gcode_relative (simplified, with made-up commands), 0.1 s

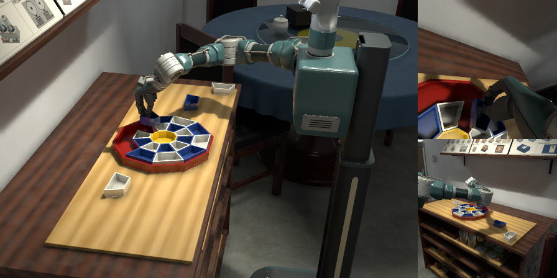R 597 -119 98, -1 2 -100, 82 -57 -2, 0, tips 15 40 124, 25 52 125, 6 54 125, -10 42 56, -22 42 51. Base. Camera 168 1489 944, 11 -86 -49, -99 -15 3

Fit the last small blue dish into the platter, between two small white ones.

G91 G1 X0.0 Y2.8 Z-0.8 A0.0 B0.0 C-0.2 S0.0
